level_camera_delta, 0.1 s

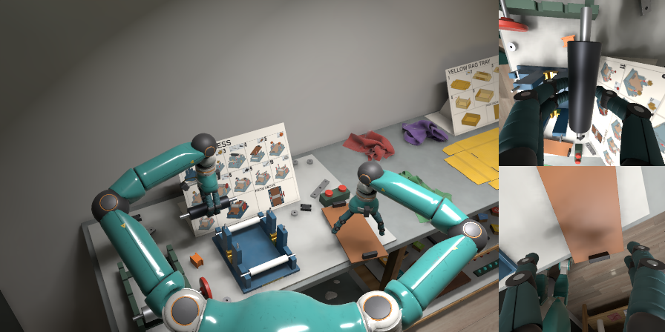R 345 1065 999, 0 100 1, 100 0 2, 126, tips 0 -75 146, 12 74 147, -12 74 146. L -130 980 1017, 0 100 -1, -45 0 89, 33, tips 0 26 144, 12 -25 146, -12 -25 146. Base. Camera 1177, 0 63 78, 100 0 0

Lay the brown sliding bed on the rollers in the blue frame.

R507506551500481499500t500501500i500499500m500500500 L554479486500500500485t500473489i500523492m500523492 B500500500
